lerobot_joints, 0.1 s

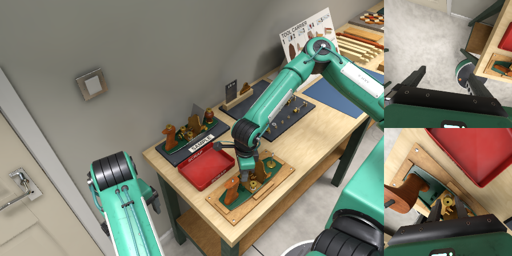R joints 113 2 -107 100 -69 71 41, 457 112 62, 0 0 -100, 76 -65 0, 34. L joints 161 73 -139 98 110 -108 20, 463 528 259, 0 0 -100, 0 -100 0, 110. Torso joints 508. Base. Camera 90 627 894, 56 -46 -69, -69 -72 -9
{"right_j1.pos": 113.3, "right_j2.pos": 2.1, "right_j3.pos": -106.7, "right_j4.pos": 99.8, "right_j5.pos": -68.7, "right_j6.pos": 71.3, "right_j7.pos": 41.4, "right_grip.pos": 30, "left_j1.pos": 161.3, "left_j2.pos": 73.0, "left_j3.pos": -138.5, "left_j4.pos": 98.2, "left_j5.pos": 110.0, "left_j6.pos": -108.4, "left_j7.pos": 20.3, "left_grip.pos": 100, "t1.pos": 508.4, "forward.pos": 0.0, "left.pos": 0.0, "turn_left.pos": 0.0}

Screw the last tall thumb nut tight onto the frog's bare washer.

{"right_j1.pos": 110.5, "right_j2.pos": 2.8, "right_j3.pos": -104.1, "right_j4.pos": 99.8, "right_j5.pos": -71.2, "right_j6.pos": 74.2, "right_j7.pos": 14.6, "right_grip.pos": 30, "left_j1.pos": 161.4, "left_j2.pos": 73.0, "left_j3.pos": -138.5, "left_j4.pos": 98.2, "left_j5.pos": 110.0, "left_j6.pos": -108.4, "left_j7.pos": 20.3, "left_grip.pos": 100, "t1.pos": 508.7, "forward.pos": -0.1, "left.pos": 0.1, "turn_left.pos": 0.0}
